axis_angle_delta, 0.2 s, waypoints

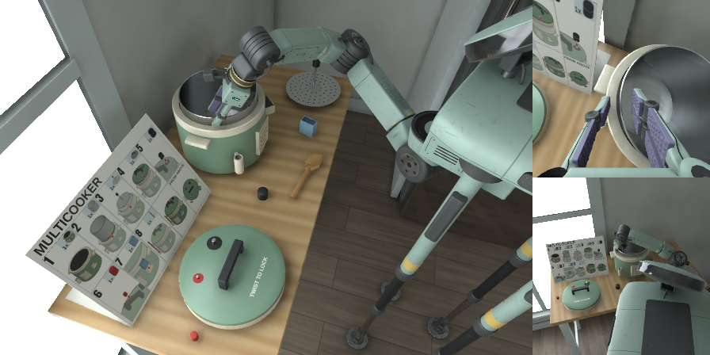R 692 307 233, 42 22 -88, 68 -72 15, 35. Base. Camera 101 776 911, 41 -46 -79, -74 -67 0

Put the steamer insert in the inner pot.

position: -1.2 -0.8 2.3; rotation: -0.70 0.65 -0.29 0.1; gripper: 5.2
base: 0.0 0.0 0.0
